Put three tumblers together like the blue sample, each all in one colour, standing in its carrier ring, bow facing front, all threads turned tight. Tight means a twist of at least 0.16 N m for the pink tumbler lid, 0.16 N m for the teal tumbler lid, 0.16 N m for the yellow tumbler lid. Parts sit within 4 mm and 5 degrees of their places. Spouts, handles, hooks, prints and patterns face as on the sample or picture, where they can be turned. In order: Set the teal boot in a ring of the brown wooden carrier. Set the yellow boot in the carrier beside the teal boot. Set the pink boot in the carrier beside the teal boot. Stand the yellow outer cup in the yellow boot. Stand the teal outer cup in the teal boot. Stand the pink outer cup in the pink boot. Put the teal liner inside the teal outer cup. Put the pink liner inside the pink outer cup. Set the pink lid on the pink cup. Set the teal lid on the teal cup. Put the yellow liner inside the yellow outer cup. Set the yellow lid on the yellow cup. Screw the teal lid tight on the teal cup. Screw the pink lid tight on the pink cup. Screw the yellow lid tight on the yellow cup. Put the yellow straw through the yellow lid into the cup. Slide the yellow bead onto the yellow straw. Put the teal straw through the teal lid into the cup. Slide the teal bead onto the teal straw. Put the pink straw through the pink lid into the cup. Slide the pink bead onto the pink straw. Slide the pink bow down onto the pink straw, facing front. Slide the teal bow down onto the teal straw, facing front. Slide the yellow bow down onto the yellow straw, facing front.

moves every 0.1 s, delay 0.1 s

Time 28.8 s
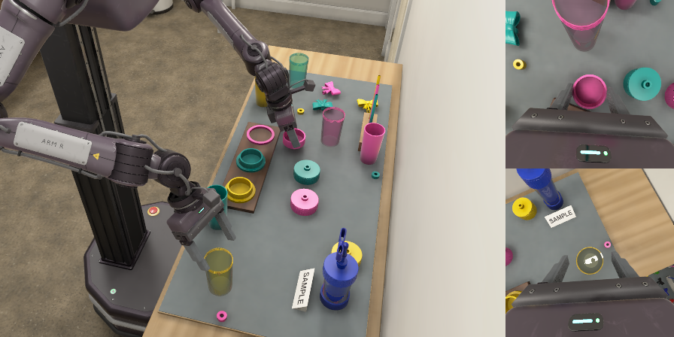C545 R489722407542587473446500416082e381647425 L534743525534594503508500400062e464669596

L456492518500498500500
L463502515
L473508511
L483511507500499500500
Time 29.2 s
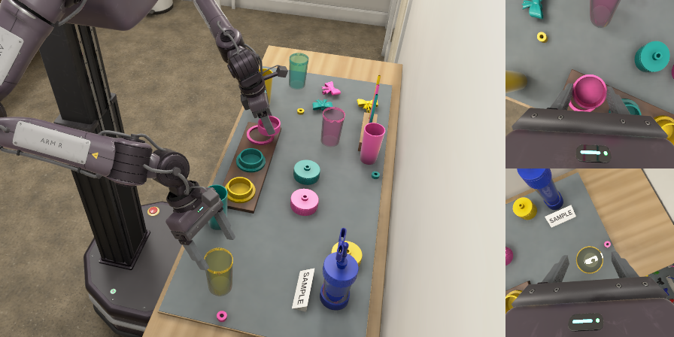C545 R489721407542587473446500416082e381647425 L516739532535594503510500401062e458666609

L491511504
R499500501 L497506502
hold
L499500501
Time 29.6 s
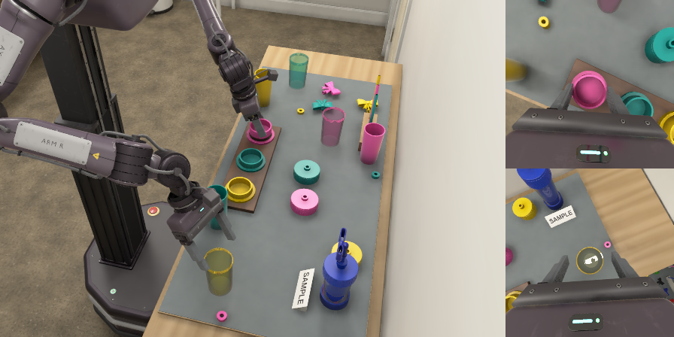C545 R489721407542587473446500416082e381647425 L511743533534594504511500401062e458665611

L499500501
hold
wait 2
R500506502 L500503501
R500514502 L500506501
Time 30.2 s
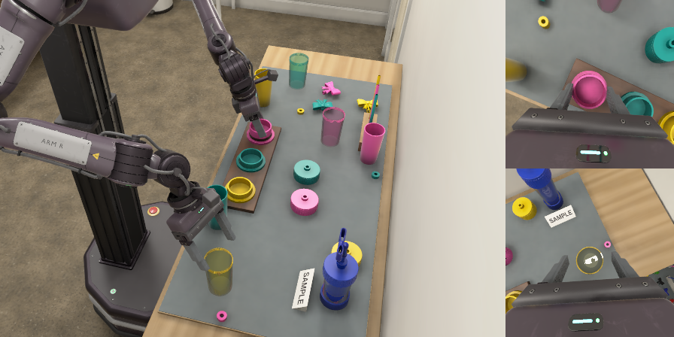C545 R489722407542587473446500416082e381647425 L511744533534594504511500401062e458665611

R500519502e506502498 L500509501e504500498
R500520501500500499469e506503498 L500509501
R500517501e505504500 L500506501
R499512502e504504501
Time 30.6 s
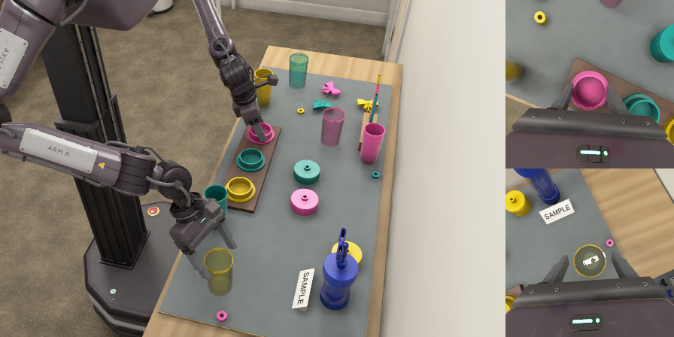C545 R490731407542586473445500416082e383648424 L512747533534594504511500401062e459665610

R499506501e503502500
hold
hold
hold
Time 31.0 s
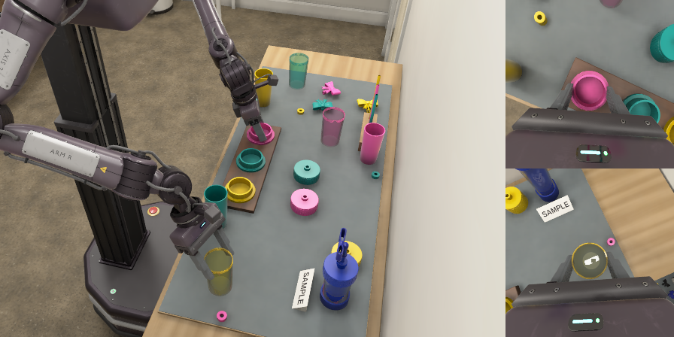C545 R489733407542586473445500416061e384649424 L512747533534594504511500401062e459666610

hold
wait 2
R503492501500499500500 L499500501500500500513
R508484503500498501500
R519477509500494501500
